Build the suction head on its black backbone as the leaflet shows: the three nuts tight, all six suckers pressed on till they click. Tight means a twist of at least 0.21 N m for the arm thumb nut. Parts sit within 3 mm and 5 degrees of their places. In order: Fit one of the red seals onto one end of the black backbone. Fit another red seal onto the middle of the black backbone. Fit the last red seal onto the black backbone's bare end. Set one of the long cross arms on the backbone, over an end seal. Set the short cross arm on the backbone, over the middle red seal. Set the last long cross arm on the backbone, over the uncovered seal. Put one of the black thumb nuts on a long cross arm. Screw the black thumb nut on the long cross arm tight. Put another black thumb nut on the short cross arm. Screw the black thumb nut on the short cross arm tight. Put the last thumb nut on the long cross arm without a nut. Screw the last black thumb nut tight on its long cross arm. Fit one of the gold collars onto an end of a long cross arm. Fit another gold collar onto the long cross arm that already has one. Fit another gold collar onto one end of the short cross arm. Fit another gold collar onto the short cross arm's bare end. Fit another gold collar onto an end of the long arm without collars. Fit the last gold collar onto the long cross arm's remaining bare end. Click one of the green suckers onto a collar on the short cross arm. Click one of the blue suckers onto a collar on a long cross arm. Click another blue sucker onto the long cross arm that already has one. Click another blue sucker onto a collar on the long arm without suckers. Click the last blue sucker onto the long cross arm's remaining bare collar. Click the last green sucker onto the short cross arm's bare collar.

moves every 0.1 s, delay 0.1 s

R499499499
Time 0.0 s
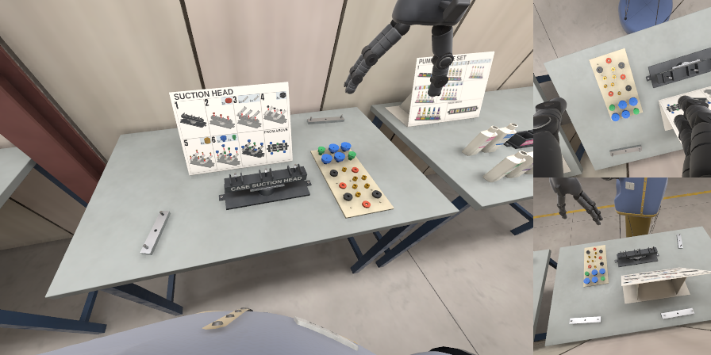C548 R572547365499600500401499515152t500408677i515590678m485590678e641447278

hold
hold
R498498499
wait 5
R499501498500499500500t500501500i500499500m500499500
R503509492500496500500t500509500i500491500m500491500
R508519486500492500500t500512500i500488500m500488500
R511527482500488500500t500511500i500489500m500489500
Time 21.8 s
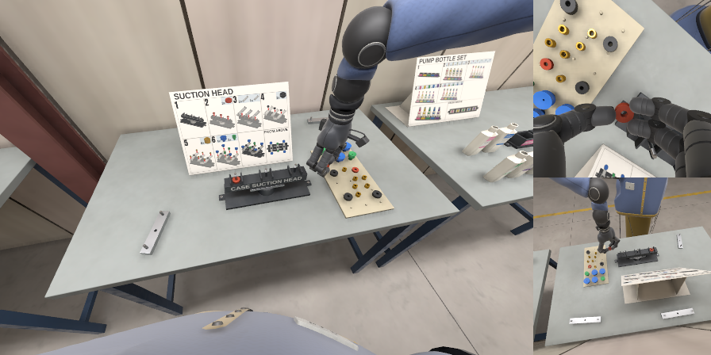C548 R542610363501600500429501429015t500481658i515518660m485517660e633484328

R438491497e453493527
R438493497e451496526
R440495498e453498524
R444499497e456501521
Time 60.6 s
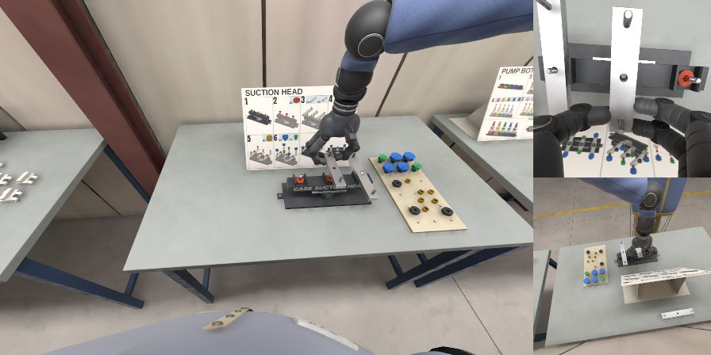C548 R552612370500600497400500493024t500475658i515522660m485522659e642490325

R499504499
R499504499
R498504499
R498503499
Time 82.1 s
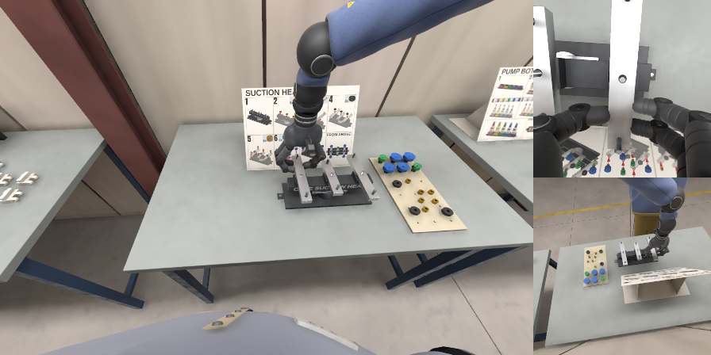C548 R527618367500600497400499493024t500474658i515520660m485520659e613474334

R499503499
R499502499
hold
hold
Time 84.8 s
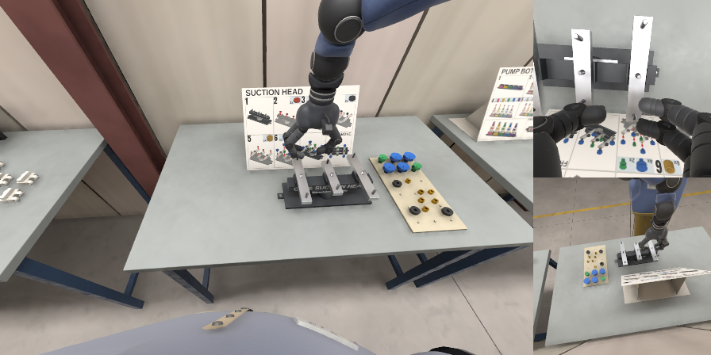C548 R537600368499600500400499493039t500469658i515530660m485530660e623464320

hold
R497499499
hold
hold
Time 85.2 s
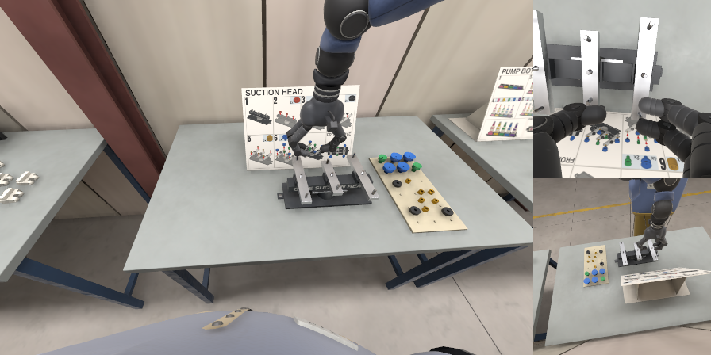C548 R537600367500600500400500493039t500469658i515530660m485530660e622463319

R500499499
R500499499
hold
hold
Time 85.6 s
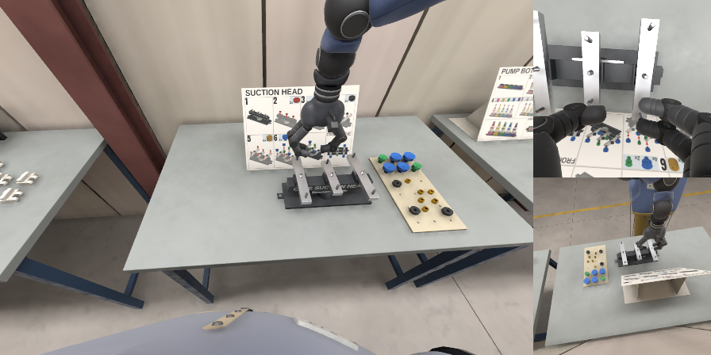C548 R537600367500600500400500493039t500469658i515530660m485530660e622463319

hold
Rt500498503i500502502m500502502
Rt500487512i500515512m500515512
Rt500466520i500537519m500537519
Rt500451516i500547516m500547516
Rt500458507i500541507m500541507
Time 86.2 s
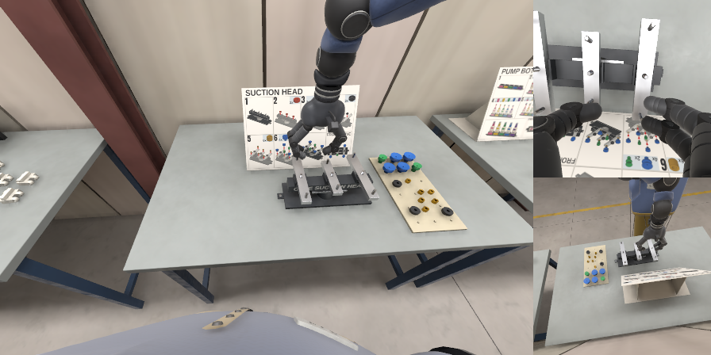C548 R537600367500600500400500493085t500447675i515554676m485554676e622463319

Rt500476500
Rt500486497i500514498m500514498
hold
Rt500495499m500504499
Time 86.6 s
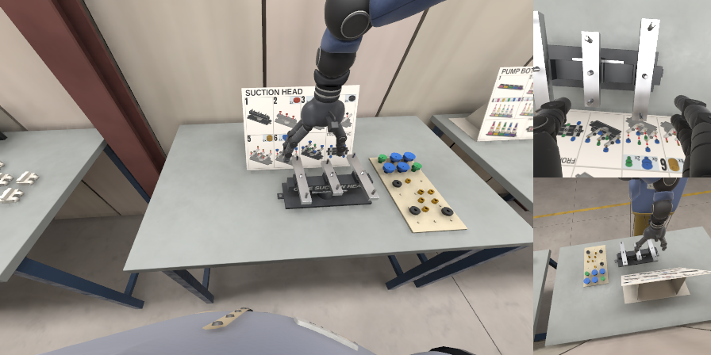C548 R537600367500600500400500493152t500411677i515588679m485588679e622463319

Rt500501500i500499500m500499500
R506496499t500513500i500489500m500490500
R518492498t500512500i500488500m500488500
R528492498t500511499i500489499m500489499e523499482
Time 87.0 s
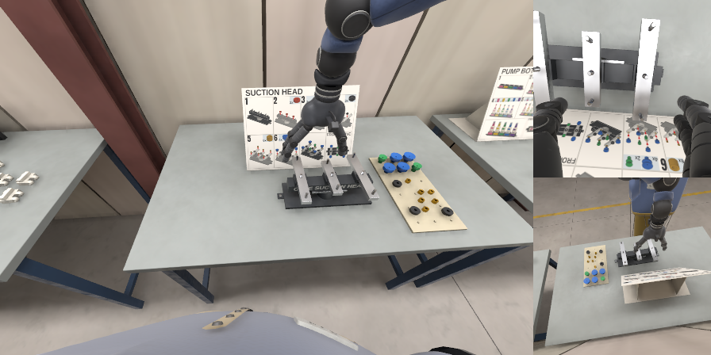C548 R540599367500600500400500493145t500416677i515583679m485584679e626463317

R533495498t500507499i500490499m500490499
R534499498t500506500i500489500m500489500e532514487
R535502499t500505500i500488500m500488500e537524490
R536504499t500506500i500487500m500487500
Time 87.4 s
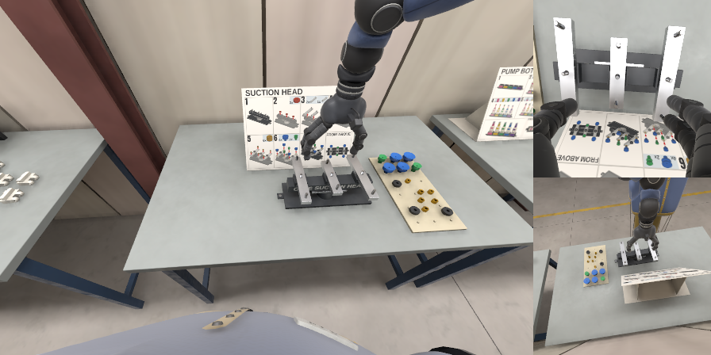C548 R554598367499600500400499493122t500426677i515570678m485570678e639468311

R535504499t500507500i500488500m500488500e530519487
R533503498t500508500i500488500m500488500e533525489
R534504498t500508500i500488500m500488500e532524487
R535504498t500509500i500488500m500488500
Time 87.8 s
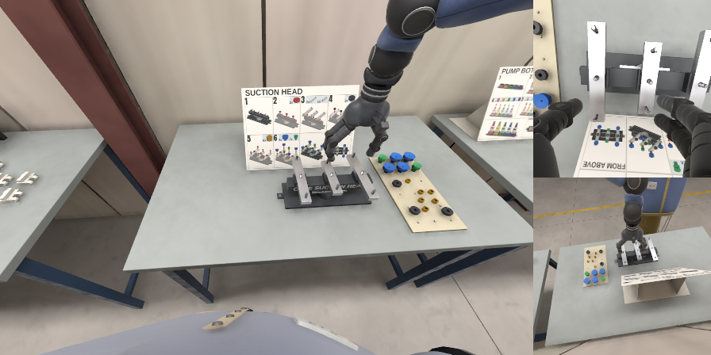C548 R568600367499600500400499493099t500434677i515555678m485556678e652477305

R535504499t500509500i500488500m500488500
R534504499t500510500i500488500m500488500
R534505498t500510500i500488500m500488500e519510482
R534505498t500510500i500488500m500488500e518509482
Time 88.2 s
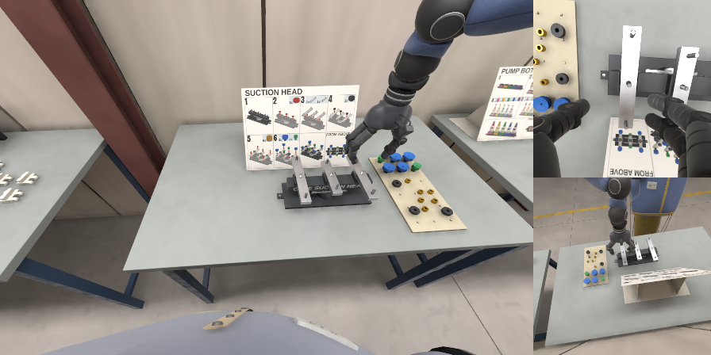C548 R584603367499600500400499493074t500445677i515541678m485542678e661481297

R534505498t500512500i500488500m500488500e518511482
R534506499t500512500i500490500m500490500e518512483
R534507499t500512500i500495500m500495500
R534507498t500512500i500497500m500496500
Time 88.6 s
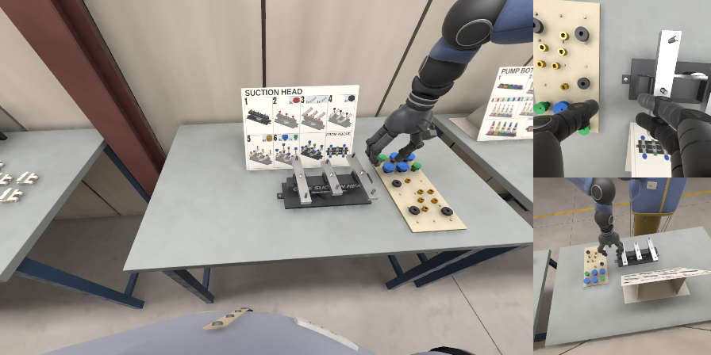C548 R599606367499600500400499493047t500459677i515528678m485529678e669486289

R533509498t500512500m500498500
R532511498t500504499i500495499m500495499e514513486
R531514498t500501500i500499500m500499500
R524516499t500505499i500497499m500497499e513520493
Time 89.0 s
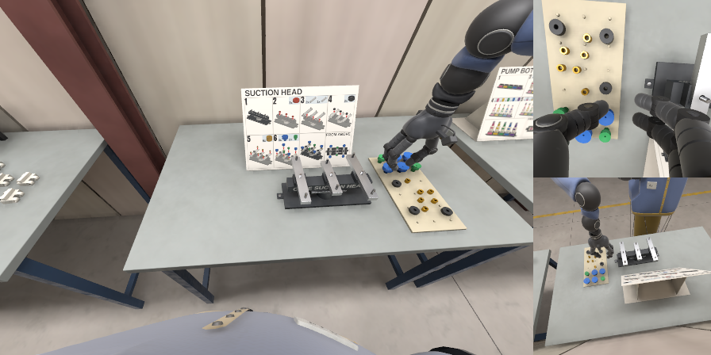C548 R613611367499600500400499493033t500470676i515525678m485525678e675491283

R516519499500500499500t500513497i500493498m500492498e514528498
R508516499t500503500i500501500m500501500e510524501
R502510499i500503501m500503501
R499505499
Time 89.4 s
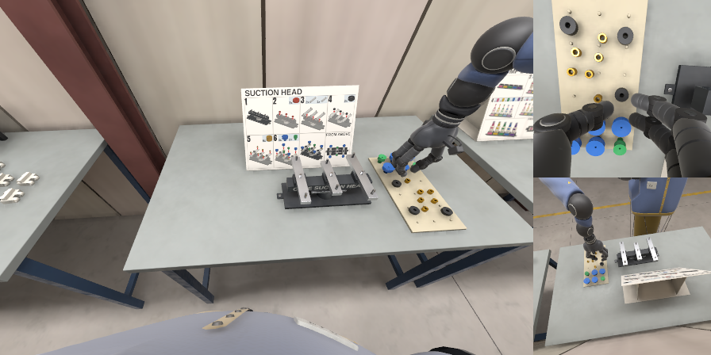C548 R619618367500600500400500493023t500476675i515522677m485522677e678499282

R498505499
R498506499
R499506499
R499505499
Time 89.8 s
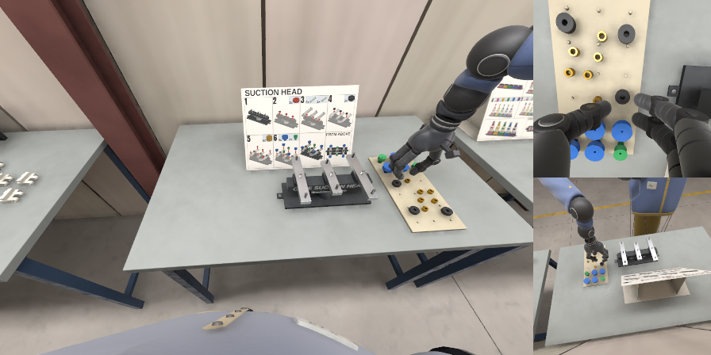C548 R619621367500600500400500493030t500473676i515526678m485525678e679500284

R499505499
R499505499
R499505499
R499504499
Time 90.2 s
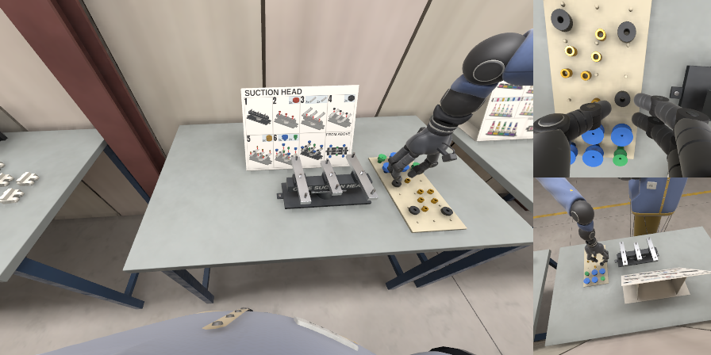C548 R620624367500600500400500493030t500473676i515526678m485525678e679502284

hold
hold
hold
hold
hold
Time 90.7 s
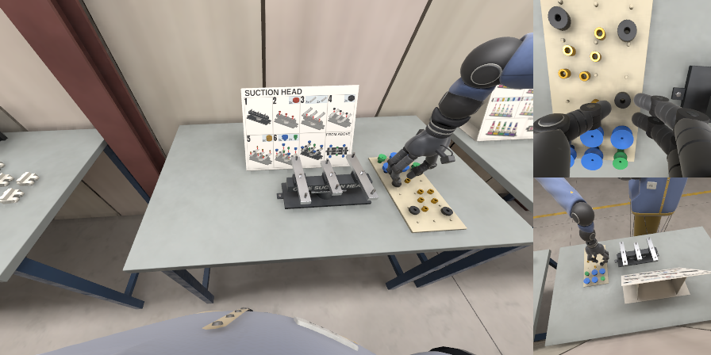C548 R620625367500600500400500493030t500473676i515526678m485525678e679502284

R498498500
hold
R498498500
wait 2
R500506499
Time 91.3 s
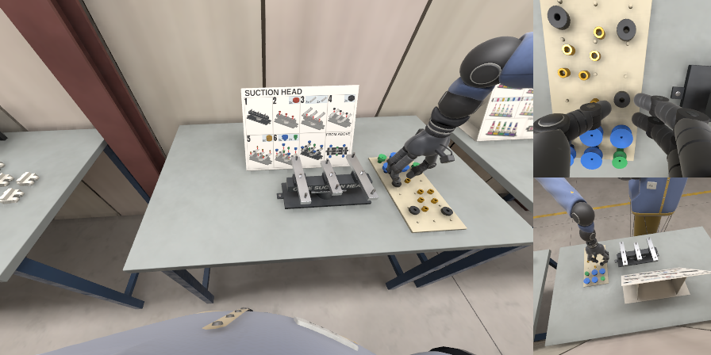C548 R619625367500600500400500493030t500473676i515526678m485525678e679502285

R500513500
R500517500e504516504
R499515500e507522503
R499512499e507520501
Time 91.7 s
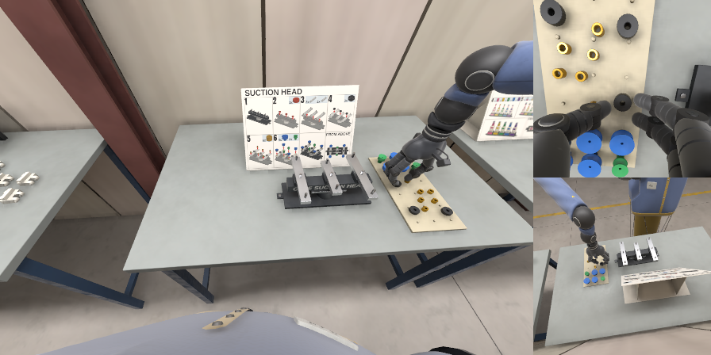C548 R620630367500600500400500493030t500473676i515526678m485525678e680508286

R499508499e503512502
R499505499e501505501
hold
hold
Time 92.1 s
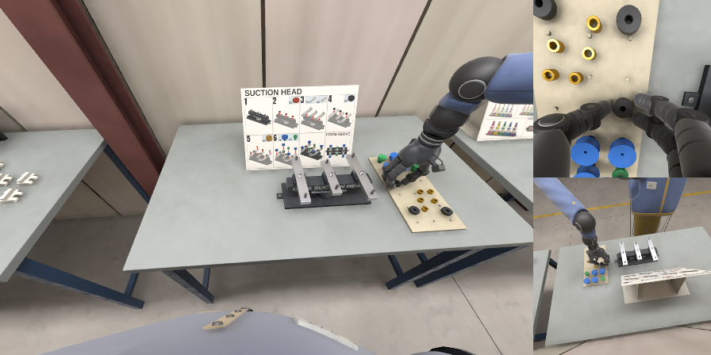C548 R620634367500600500400500493030t500473676i515526678m485525678e681510287

hold
R499499500t500504500i500495500m500495500
hold
Rt500504500m500495500
Rt500504500i500495500m500495500
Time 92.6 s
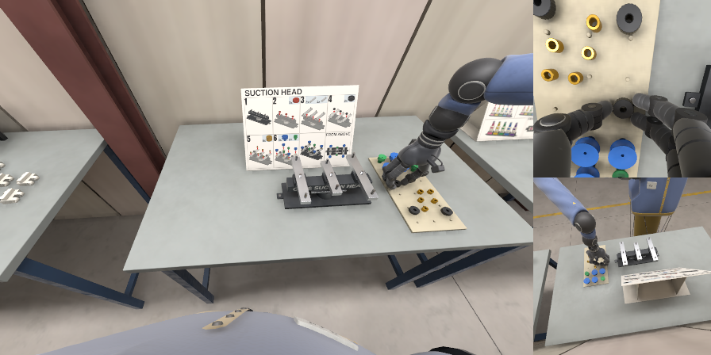C548 R620635367500600500400500493024t500476676i515522678m485522678e681510287

Rt500499500i500501500m500495500
Rt500501500i500499500m500499500
Rt500504499i500497499m500498499
Rt500509497i500494498m500496498
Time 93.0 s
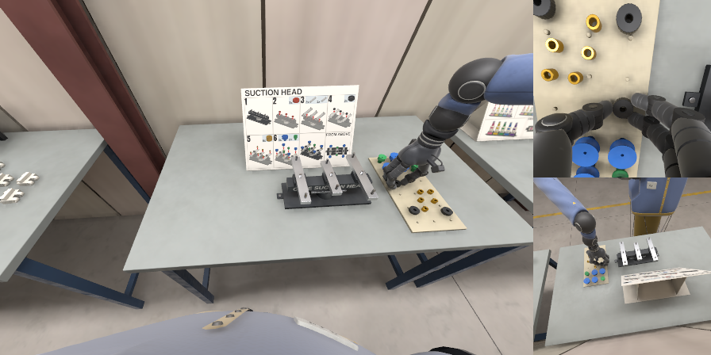C548 R620634367500600500400500493022t500476677i515521678m485520678e681510287

Rt500505499i500497499m500498499
Rt500505499i500496499m500497499
Rt500505498m500496498
Rt500506497i500495498m500495498
